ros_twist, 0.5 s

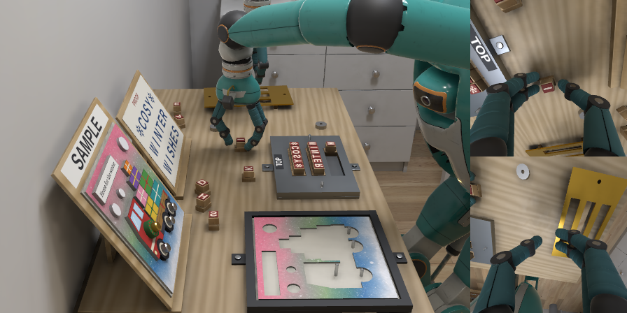R 479 -204 953, 0 0 -100, 9 -100 0, 20, tips 0 -19 145, 12 18 146, -12 18 146. L 554 -34 878, -2 0 -100, 87 -50 -1, 29, tips 0 23 146, 12 -22 146, -12 -22 147. Base. Camera 759 965 1408, -17 -86 -49, -98 20 -1

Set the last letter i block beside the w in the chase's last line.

right_twist: {linear: {x: 0.000, y: 0.000, z: 0.000}, angular: {x: 0.00, y: 0.00, z: 0.00}}
right_gripper: {position: 0.020}
right_thumb: {thumb_x: 0.000, thumb_y: 0.000, thumb_z: 0.000}
right_index: {index_x: 0.000, index_y: 0.000, index_z: 0.000}
right_middle: {middle_x: 0.000, middle_y: 0.000, middle_z: 0.000}
left_twist: {linear: {x: 0.000, y: 0.000, z: 0.000}, angular: {x: 0.00, y: 0.00, z: 0.00}}
left_gripper: {position: 0.016}
left_thumb: {thumb_x: 0.000, thumb_y: -0.018, thumb_z: -0.003}
left_index: {index_x: 0.000, index_y: 0.011, index_z: -0.003}
left_middle: {middle_x: 0.000, middle_y: 0.016, middle_z: -0.003}
cmd_vel: {linear: {x: 0.000, y: 0.000}, angular: {z: 0.000}}
